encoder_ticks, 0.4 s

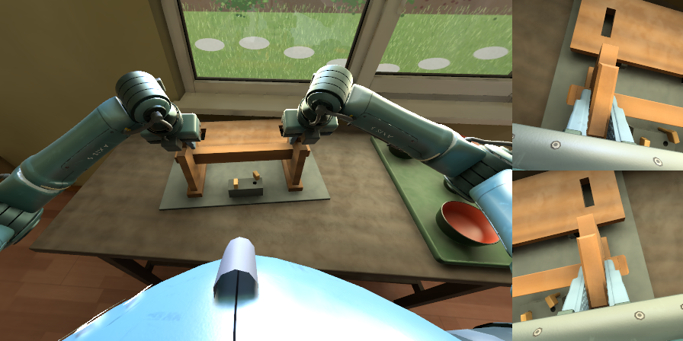R joints 68 38 -62 113 -129 97 62, 515 -149 153, 50 0 -87, 0 -100 0, 20. L joints 61 35 -53 113 -134 101 58, 514 149 153, 50 0 -86, 1 -100 0, 20. Torso joints 281. Base. Camera 109 -6 478, 68 -5 -73, -7 -100 0
2818,2480,1348,3334,579,3151,2755,20,2739,2445,1443,3338,520,3202,2711,20,281,0,0,2048

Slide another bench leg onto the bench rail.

2817,2482,1348,3337,580,3148,2752,0,2748,2449,1431,3341,527,3198,2719,0,280,0,0,2048
